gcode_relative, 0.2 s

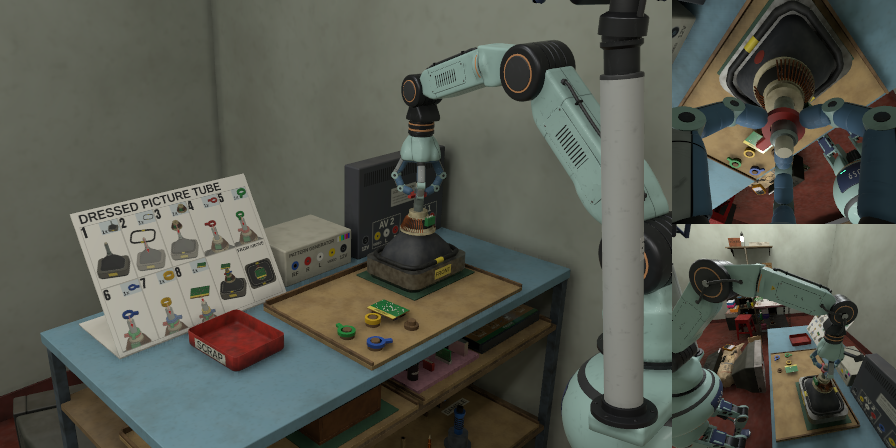R 562 -138 213, -1 1 -100, -98 -22 1, 32, tips 0 -25 132, 21 12 132, -21 11 132. Base. Camera -415 1086 722, 67 -65 -35, -70 -72 0

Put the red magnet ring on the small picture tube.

G91 G1 X-0.7 Y0.3 Z-21.9 A0.0 B0.0 C0.0 S16.9
